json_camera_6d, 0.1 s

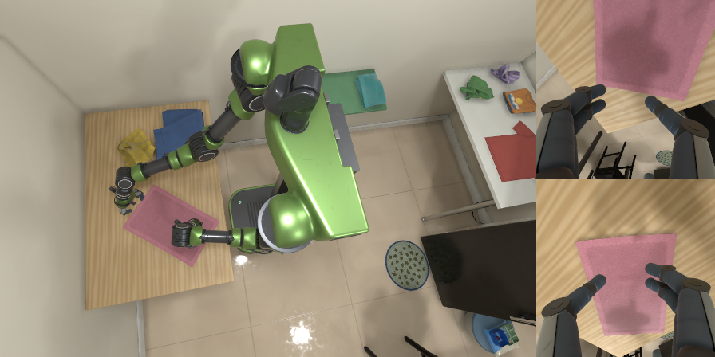R -635 121 1342, -9 28 95, 47 -83 29, 54, tips 0 -36 145, 12 35 146, -12 35 146. L -351 274 1322, -20 48 86, 43 -74 51, 54, tips 0 36 145, 12 -35 147, -12 -35 146. Base. Camera 1524, 9 -29 -95
{"right": {"position": [-0.635, 0.121, 1.342], "rotation": [-0.878, -0.474, 0.059, 0.469, -0.833, 0.292], "gripper": 0.054, "thumb": [0.000, -0.036, 0.145], "index": [0.012, 0.035, 0.146], "middle": [-0.012, 0.035, 0.146]}, "left": {"position": [-0.351, 0.274, 1.322], "rotation": [-0.879, -0.473, 0.057, 0.432, -0.742, 0.513], "gripper": 0.054, "thumb": [0.000, 0.036, 0.145], "index": [0.012, -0.035, 0.147], "middle": [-0.012, -0.035, 0.146]}, "base": [0.000, 0.000, 0.000]}

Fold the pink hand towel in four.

{"right": {"position": [-0.635, 0.123, 1.348], "rotation": [-0.879, -0.474, 0.058, 0.468, -0.834, 0.292], "gripper": 0.054, "thumb": [0.000, -0.036, 0.145], "index": [0.012, 0.035, 0.146], "middle": [-0.012, 0.035, 0.146]}, "left": {"position": [-0.351, 0.275, 1.328], "rotation": [-0.879, -0.474, 0.057, 0.433, -0.741, 0.513], "gripper": 0.054, "thumb": [0.000, 0.036, 0.145], "index": [0.012, -0.035, 0.147], "middle": [-0.012, -0.035, 0.146]}, "base": [0.000, 0.000, 0.000]}
